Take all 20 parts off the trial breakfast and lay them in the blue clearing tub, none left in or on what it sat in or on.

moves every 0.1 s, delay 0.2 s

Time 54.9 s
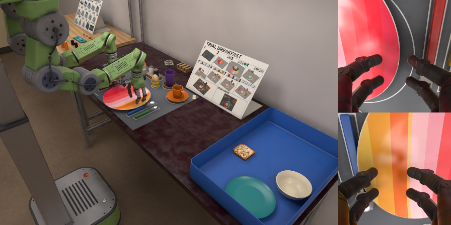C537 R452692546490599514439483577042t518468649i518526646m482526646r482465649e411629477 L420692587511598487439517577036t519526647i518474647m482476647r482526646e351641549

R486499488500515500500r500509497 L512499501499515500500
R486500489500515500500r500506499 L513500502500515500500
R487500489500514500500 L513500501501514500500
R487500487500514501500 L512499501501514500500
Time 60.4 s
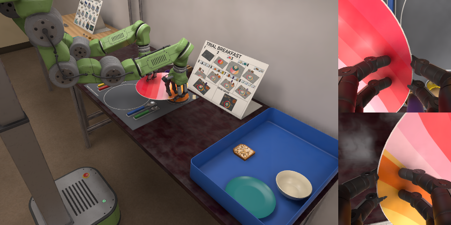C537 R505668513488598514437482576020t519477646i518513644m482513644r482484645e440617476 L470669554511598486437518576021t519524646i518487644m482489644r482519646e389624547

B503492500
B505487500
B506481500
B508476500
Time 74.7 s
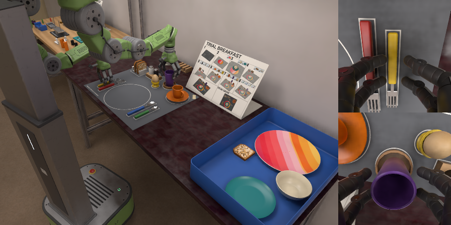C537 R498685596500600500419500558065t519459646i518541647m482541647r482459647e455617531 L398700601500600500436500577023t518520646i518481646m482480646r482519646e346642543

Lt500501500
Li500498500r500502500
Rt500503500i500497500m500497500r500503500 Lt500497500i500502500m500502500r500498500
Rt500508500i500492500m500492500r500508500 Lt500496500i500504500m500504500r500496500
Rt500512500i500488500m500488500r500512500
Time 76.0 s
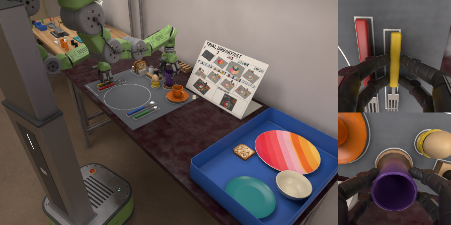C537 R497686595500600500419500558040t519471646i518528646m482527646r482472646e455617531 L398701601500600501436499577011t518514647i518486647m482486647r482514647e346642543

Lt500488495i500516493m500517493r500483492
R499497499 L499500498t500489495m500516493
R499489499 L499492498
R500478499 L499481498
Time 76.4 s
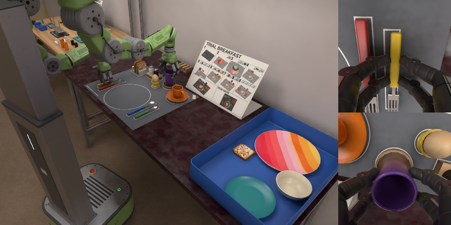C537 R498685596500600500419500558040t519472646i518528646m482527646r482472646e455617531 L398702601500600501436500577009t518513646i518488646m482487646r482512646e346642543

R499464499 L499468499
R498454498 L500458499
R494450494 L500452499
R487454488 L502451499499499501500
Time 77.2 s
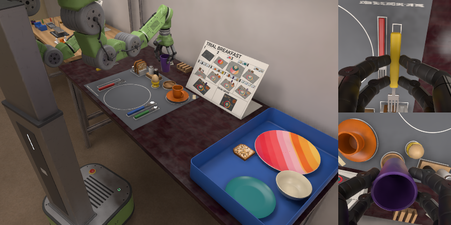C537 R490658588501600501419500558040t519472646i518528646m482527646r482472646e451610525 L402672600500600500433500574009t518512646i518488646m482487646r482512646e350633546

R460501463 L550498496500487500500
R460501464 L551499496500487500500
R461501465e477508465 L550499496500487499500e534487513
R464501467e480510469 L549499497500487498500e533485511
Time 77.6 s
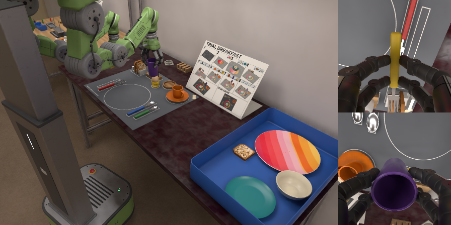C537 R472657573501600501419500558040t519472646i518528646m482527646r482472646e438614508 L423669599499600500420499560009t518512646i518488646m482487646r482512646e363630554

R472501475e486506476 L546499497500488498500e518493506
R481501484 L541499497500489499500
R490500492 L532499498500491499500
L521500499500494499500
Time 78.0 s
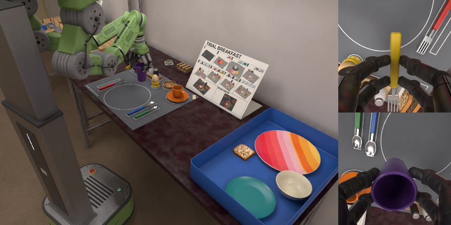C537 R459657560501600501419500558040t519472646i518528646m482527646r482472646e428618494 L444669598499600500410500544009t518512646i518488646m482487646r482512646e378625559

L509500499
hold
hold
L498499500501500499500
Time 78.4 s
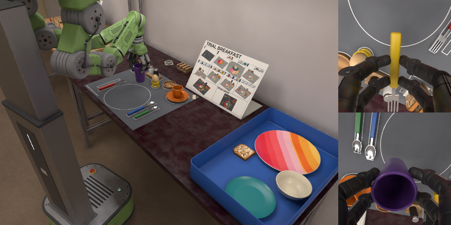C537 R458657559500600500419500558040t519472646i518528646m482527646r482472646e427617492 L452669597499600499407499537009t518512646i518488646m482487646r482512646e386622562

L499499500
hold
B501497498
B502491495
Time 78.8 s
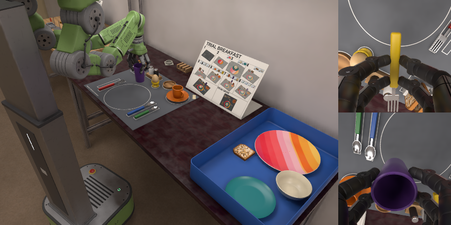C537 R458657559500600500419500558040t519472646i518528646m482527646r482472646e427617492 L452668597500600500407500537009t518512646i518488646m482487646r482512646e386622561

B503484492
B505478489
B506473486
B507467482
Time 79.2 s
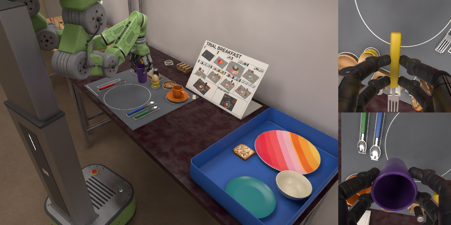C537 R463657556501600500420501559040t519472646i518528646m482527646r482472646e431617490 L458668594500600500408500539009t518512646i518488646m482487646r482512646e390622560

B508462479
B509457477
B510452475
B511448473
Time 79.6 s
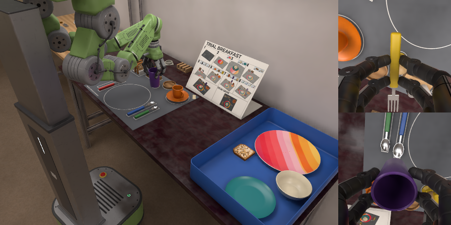C537 R481657544500600500423500564040t519472646i518528646m482527646r482472646e444617481 L478669583500600500410500544009t518512646i518488646m482487646r482512646e407622553

B511445471
B511442469
B512439468
R499499498 B513438467
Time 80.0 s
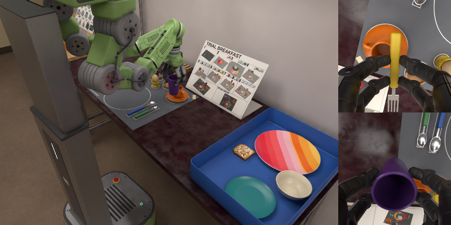C537 R507657524500600500429500570040t519472646i518528646m482527646r482472646e464617465 L507669563500600500414500552009t518512646i518488646m482487646r482512646e433622540

B513437466
B512436466
B512436466
B512437467
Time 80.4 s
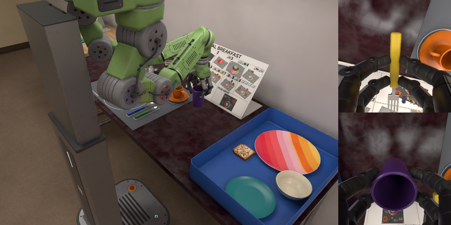C537 R535657498500600500437500577040t519472646i518528646m482527646r482472646e486617444 L540669536500600500420500560009t518512646i518488646m482487646r482512646e463622521

B512439468
B512441469
Ri501485496m501487497r501515496 B512444470
B511447472
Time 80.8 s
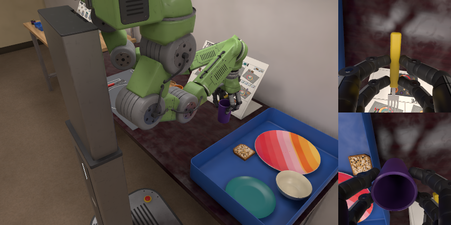C537 R560657469500600500445500583040t519472646i518528646m482527646r482472646e505617420 L569668506500600500427500568009t518512646i518488646m482487646r482512646e490622499

B510451473
B509455476
B508460479
B507465481
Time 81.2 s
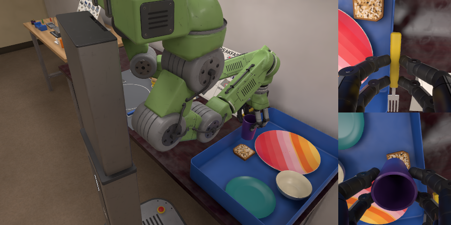C537 R579657443500600500452500588040t519472646i518528646m482527646r482472646e521617398 L591669480500600500433500574009t518512646i518488646m482487646r482512646e513622479

B506471484
B505477488
B504483491
B503488494
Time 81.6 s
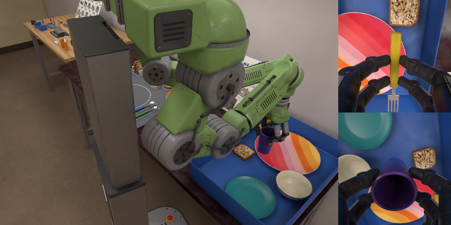C537 R589657425500600500457500590040t519472646i518528646m482527646r482472646e529617383 L603669461500600500437500578009t518512646i518488646m482487646r482512646e526622464

hold
hold
hold
hold
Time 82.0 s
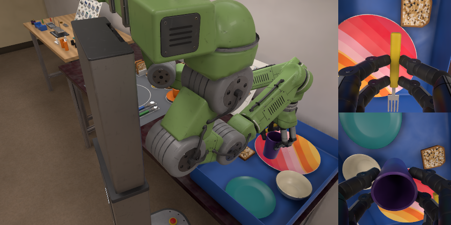C537 R592657420500600500458500591040t519472646i518528646m482527646r482472646e532617377 L607669456500600500438500579009t518512646i518488646m482487646r482512646e531622458

hold
hold
R501509497 L505505500
R502520496 L510511502
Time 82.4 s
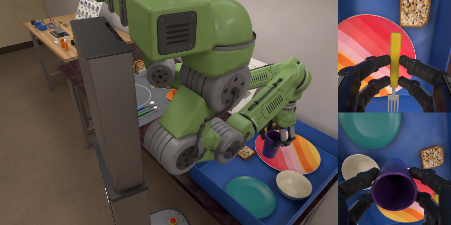C537 R592657421500600500458500591040t519472646i518528646m482527646r482472646e532617378 L606668457500600500438500579009t518512646i518488646m482487646r482512646e531622459

R502532497 L512521503
R501541498 L513530504
R500544499 L508538503
R499542500 L502541501
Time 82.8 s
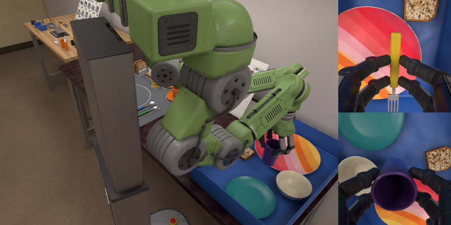C537 R593668420500600500458500591040t519472646i518528646m482527646r482472646e532623377 L611676458499600500438499579009t518512646i518488646m482487646r482512646e534623459

R498532500 L498540500
R498521500 L498535500
R498509500 L498525500
L498516500
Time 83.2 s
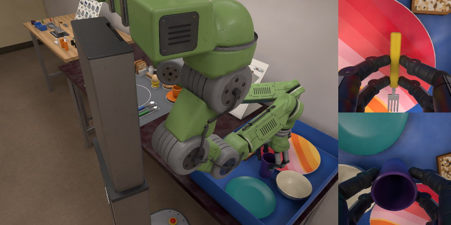C537 R593685420499600500458500591040t519472646i518528646m482527646r482472646e531631376 L613693458499600500438499579009t518512646i518488646m482487646r482512646e536626459

L498508501
Lt500491496m500516492
L498501500
hold
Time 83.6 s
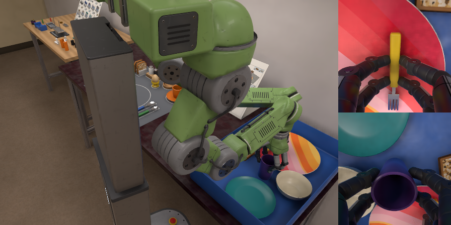C537 R593686420500600500458500591040t519472646i518528646m482527646r482472646e530632376 L613699458500600500438500579008t518512646i518487646m482487646r482512646e536627459

R499500500t499508498i501489497m501490498r501511497 Lt500493498i500511496m500512495r500488495
Rt500503499i500496499m500497499r500504499 Lt500498500i500504499m500504499r500496499
Rt500499500i500501500m500501500r500499500 Lt500501500i500499500m500499500r500501500
Rt500499500i500501500m500501500r500499500 Li500499500m500499500r500501500
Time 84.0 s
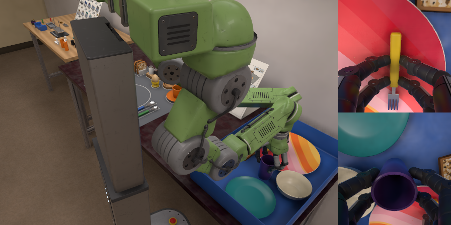C537 R593686419500600500458500591040t519472646i518528646m482528646r482472646e530632376 L613699458500600500438500579009t518513646i518488646m482487646r482512646e536627459

Rt500498500i500501500m500501500r500498500 Lt500502500i500498500m500498500r500502500
Rt500498500i500502500m500502500r500498500 Lt500502500i500498500m500498500r500502500
Rt500494500i500506500m500507500r500494500 Lt500503500i500498500m500498500r500503500
Rt500494500i500507500m500507500r500493500 Lt500501500m500498500
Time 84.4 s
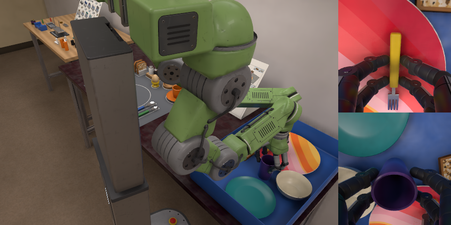C537 R593686419500600500458500591045t519469646i518530646m482529646r482470646e530632376 L613700458500600500438500579013t518515646i518485646m482485647r482514647e536628459

Rr500495500 Lm500498500r500503500
Lm500498500
R499498500t500499501m500501501 L499498500m500498500
R499489500r500499501 L499490500
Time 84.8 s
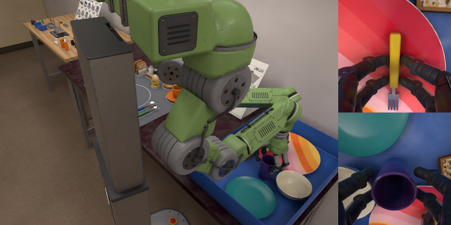C537 R593686419500600500458500591057t519464646i518537646m482536646r482464646e530632376 L612700458500600500438500579016t518516646i518484646m482484646r482516646e536628459

R499478500 L499478500t500501500r500501500
R500465501 L499465500i500499500
R503456503 L499455501t500502500
R515461512 L497449502
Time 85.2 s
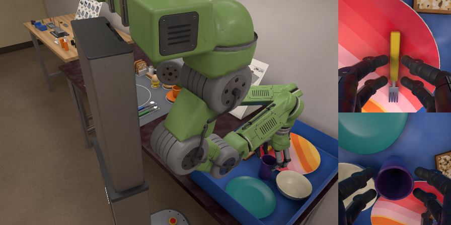C537 R593679420500600500458500591058t519463647i518537646m482537647r482463647e530630376 L612693458500600500438500579017t518516646i518484646m482482646r482518646e535627459

R528473522 L491450503500502501500i500499500
R538488529 L478462509500506501500
R542499532e542497530 L463477516500510501500
R542503533 L453490519500512501500
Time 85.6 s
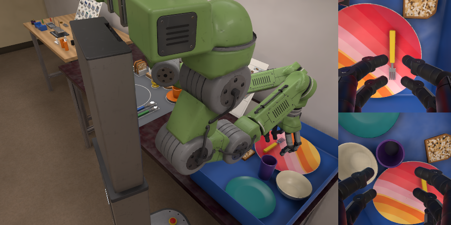C537 R602665426500600500458500591058t519463647i518537646m482537647r482463647e539622382 L610672459501600500440501580019t518518646i518483646m482482646r482518646e534624459

R541503532501500499500 L449497520501512501500
R539503530 L449499520501512501500
R536503527 L449500519500512502500
R528502521 L452501518500512502500
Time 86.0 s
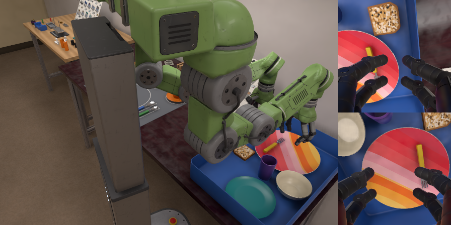C537 R621667440498600500458500591058t519463647i518537646m482537647r482463647e558618395 L590668468502600500455501589020t518518646i518482646m482482646r482518646e517627462

R518502514 L457501517501511501500
R508501507e505500504 L467500513501509501500e472495499
Re501502501 L477500508501506502500e489495500
Re499502500 L488500504e493497500
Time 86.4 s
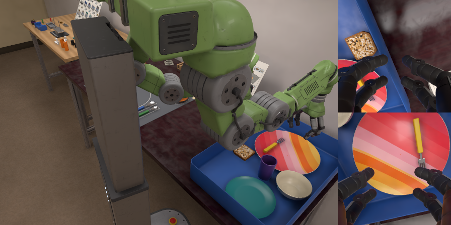C537 R632668449499600500458500591058t519463647i518537646m482537647r482463647e570612404 L570668475502600500470501596020t518518646i518482646m482482646r482518646e498629463

L496501501
hold
hold
hold
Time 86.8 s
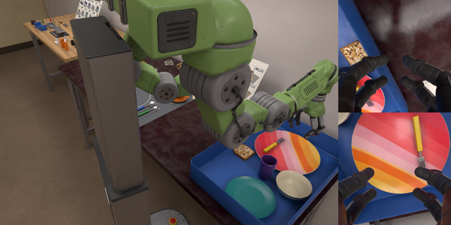C537 R632668449500600500458500591058t519463647i518537646m482537647r482463647e570613404 L566668477501600501474500597020t518518646i518482646m482482646r482518646e493628462

R499499499 B499503501
B497509504
B495516507
B493522510
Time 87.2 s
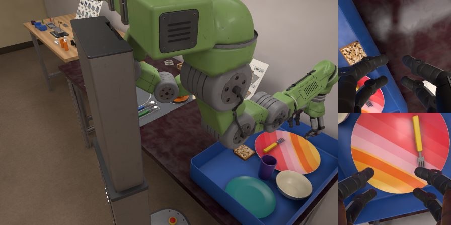C537 R632668449500600501458499591058t519463647i518537646m482537647r482463647e569613404 L566668478500600501474499596020t518518646i518482646m482482646r482518646e493628463

B491528512
B489534514
R498499501 B488540517
B486544519
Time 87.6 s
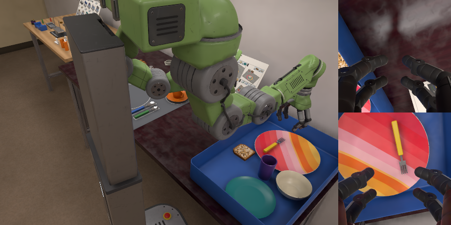C537 R623668463500600500455499589058t519463647i518537646m482537647r482463647e563613414 L556668489500600501471499596020t518518646i518482646m482482646r482518646e485628470

B484548521
B483552523
B482556524
B481559526
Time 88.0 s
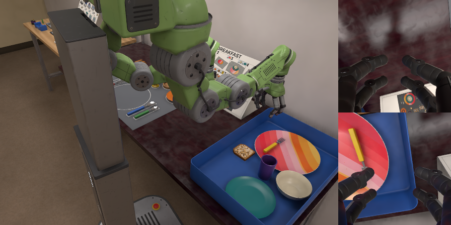C537 R605668487499600500450499586058t519463647i518537646m482537647r482463647e549613433 L536668508500600501465499594020t518518646i518482646m482482646r482518646e467628485

B480561527
B479563527
B478565528
B479564528
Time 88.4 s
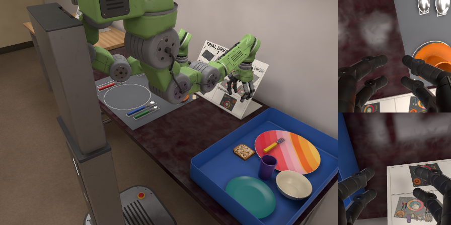C537 R578668516500600500443500582058t519463647i518537646m482537647r482463647e527613458 L508668532500600501457499590020t518518646i518482646m482482646r482518646e442628503

B479564528
B479563528
B479562527
B480560526
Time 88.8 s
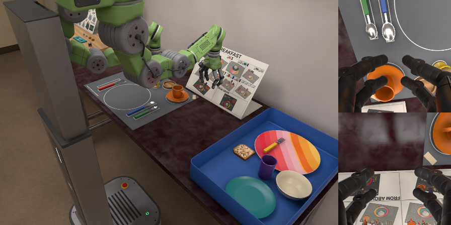C537 R547668546500600500436500577058t519463647i518537646m482537647r482463647e502613483 L476668556500600501450500586020t518518646i518482646m482482646r482518646e413628520

B481557525
B483554524
B484550522
B485546520
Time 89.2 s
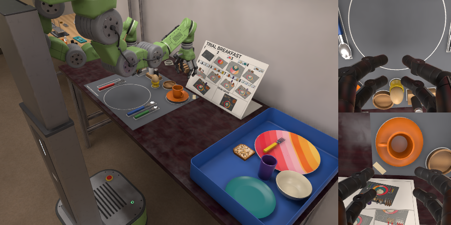C537 R517668571500600500430500571058t519463647i518537646m482537647r482463647e476613505 L445668575500600500443500582020t518518646i518482646m482482646r482518646e384628534

B487541517
B489535515
B490530513
B492524511
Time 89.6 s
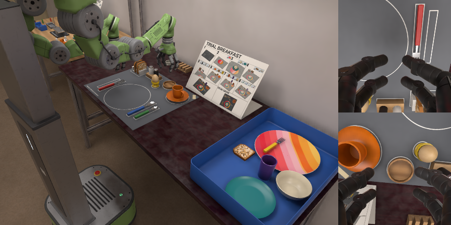C537 R493668587500600500426500567058t519463647i518537646m482537647r482463647e455613520 L421668587500600500438500579020t518518646i518482646m482482646r482518646e362628544

B495518508
B497511505
B498505502
hold
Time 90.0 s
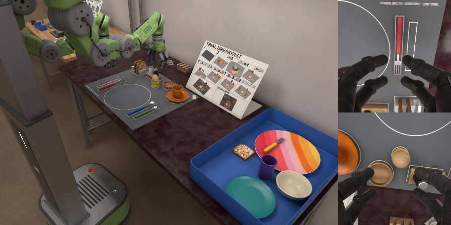C537 R480668595500600500424500565058t519463647i518537646m482537647r482463647e443613527 L408668593500600501436500577020t518518646i518482646m482482646r482518646e350628548

hold
hold
hold
hold
